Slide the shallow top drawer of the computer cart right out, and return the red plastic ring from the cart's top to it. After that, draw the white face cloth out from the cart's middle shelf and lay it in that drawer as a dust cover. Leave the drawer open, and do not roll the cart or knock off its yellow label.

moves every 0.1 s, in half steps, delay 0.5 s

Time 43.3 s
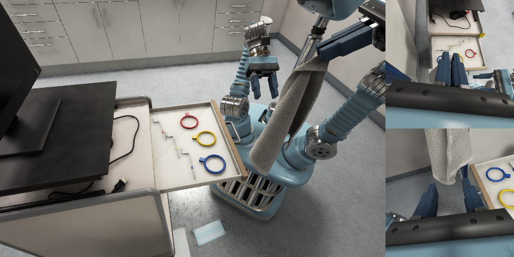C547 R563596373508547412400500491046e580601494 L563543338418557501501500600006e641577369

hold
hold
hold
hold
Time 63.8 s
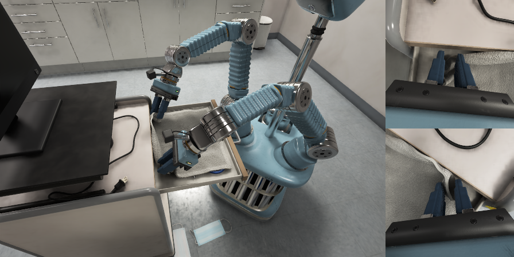C547 R470630384465578447417500556022e556579462 L481630329433574493490500599022e585599378

R524394536 L547396505
R521412530500500500506 L538416505500500500506
R514436520 L527440504
R510464512 L516466503
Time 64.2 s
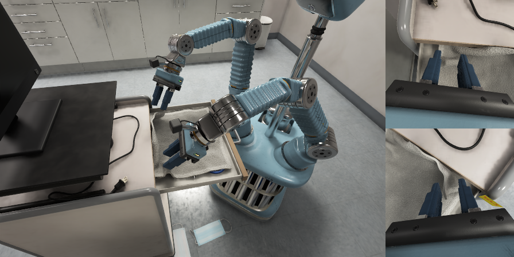C547 R474617390465577447417500556040e562580464 L488618330433574493490500599040e591594379

hold
L503494499
hold
R502496501
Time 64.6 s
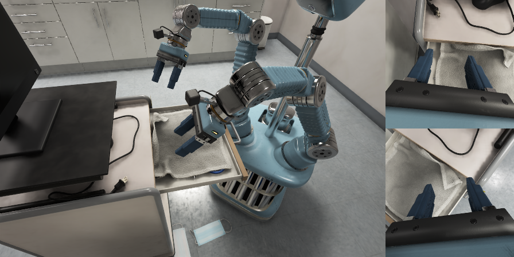C547 R478599397465577447417500556060e564580465 L496599331433574493489500599060e594592376

hold
hold
hold
hold
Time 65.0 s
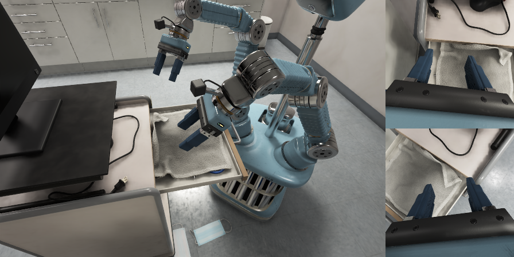C547 R479596397465577447417500556060e564580465 L497597331433574493489500599060e594592375

hold
hold
hold
hold
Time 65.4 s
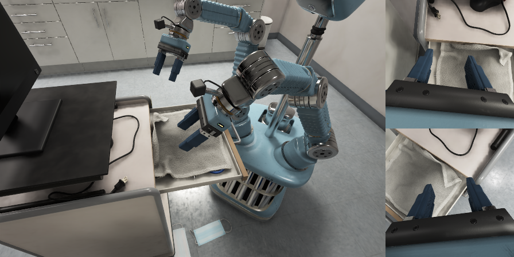C547 R479596398465577447417500556060e564580465 L497597331433574493489500599060e594592375

hold
hold
hold
hold
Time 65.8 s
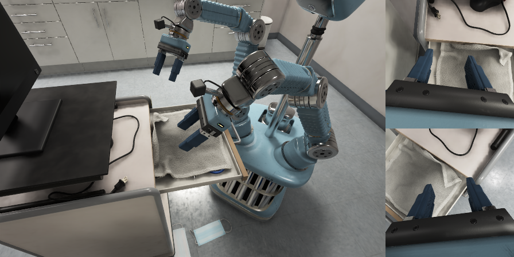C547 R479596397465577447417500556060e564580465 L497597331433574493489500599060e594592375

done
